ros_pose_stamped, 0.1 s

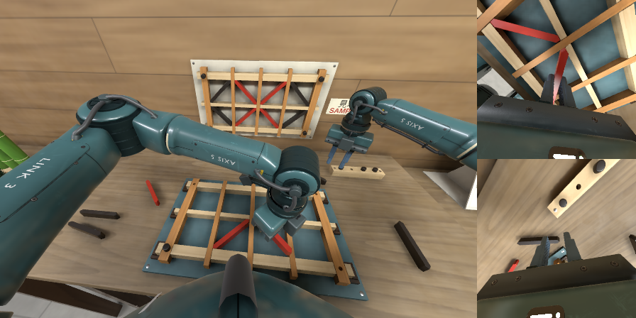R 523 -333 84, -1 -1 -100, -59 -81 1, 29. L 294 -80 64, 4 4 -100, 63 -78 -1, 11. Base. Head 0 40. Camera 114 0 440, 77 0 -64, 0 -100 0
right_pose: {position: {x: 0.5226, y: -0.3333, z: 0.0835}, orientation: {x: 0.950, y: -0.311, z: -0.002, w: 0.003}}
right_gripper: {position: 0.0285}
left_pose: {position: {x: 0.2939, y: -0.0796, z: 0.0643}, orientation: {x: -0.942, y: -0.334, z: -0.026, w: 0.013}}
left_gripper: {position: 0.0110}
base: {forward: 0.0000, left: 0.0000, turn_left: 0.000}
head: {pan: -0.002, tilt: 0.698}

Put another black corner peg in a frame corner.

right_pose: {position: {x: 0.5435, y: -0.3724, z: 0.0842}, orientation: {x: 0.950, y: -0.311, z: 0.002, w: 0.003}}
left_pose: {position: {x: 0.2947, y: -0.0803, z: 0.0633}, orientation: {x: -0.942, y: -0.334, z: -0.026, w: 0.011}}
left_gripper: {position: 0.0000}
head: {pan: -0.004, tilt: 0.697}
